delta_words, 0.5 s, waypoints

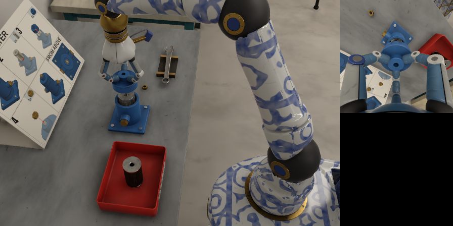R -136 671 707, 1 100 2, -1 2 -100, 27, tips 0 -23 132, 19 11 132, -18 10 132. Base. Camera 861, 0 76 65, 100 0 0

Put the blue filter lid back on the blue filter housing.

R down 14 tipaway 0 close 14t500517489i479485482m523489480 B500500500
